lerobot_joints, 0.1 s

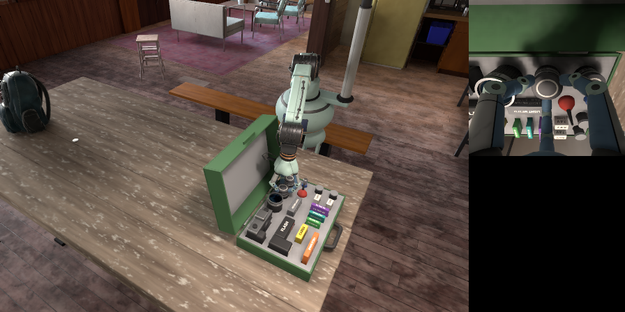R joints -14 58 50 -2 64 -133, 640 170 91, 1 0 -100, -85 52 -1, 43, tips 0 -29 146, 26 15 146, -25 14 146. Torso joints 275. Base. Camera 1519 444 921, -69 -39 -60, -50 86 1
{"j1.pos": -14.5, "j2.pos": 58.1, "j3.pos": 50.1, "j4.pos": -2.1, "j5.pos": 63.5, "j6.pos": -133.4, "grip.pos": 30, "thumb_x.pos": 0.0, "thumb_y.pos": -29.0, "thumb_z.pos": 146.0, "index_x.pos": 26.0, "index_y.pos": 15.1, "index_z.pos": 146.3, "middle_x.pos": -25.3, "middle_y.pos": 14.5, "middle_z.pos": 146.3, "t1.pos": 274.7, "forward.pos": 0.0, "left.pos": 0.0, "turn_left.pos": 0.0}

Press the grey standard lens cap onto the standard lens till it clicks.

{"j1.pos": -14.4, "j2.pos": 58.6, "j3.pos": 50.0, "j4.pos": -2.1, "j5.pos": 63.2, "j6.pos": -133.4, "grip.pos": 20, "thumb_x.pos": 0.0, "thumb_y.pos": -12.6, "thumb_z.pos": 139.4, "index_x.pos": 3.4, "index_y.pos": 3.0, "index_z.pos": 135.6, "middle_x.pos": -3.6, "middle_y.pos": 2.5, "middle_z.pos": 135.5, "t1.pos": 274.7, "forward.pos": 0.0, "left.pos": 0.0, "turn_left.pos": 0.0}
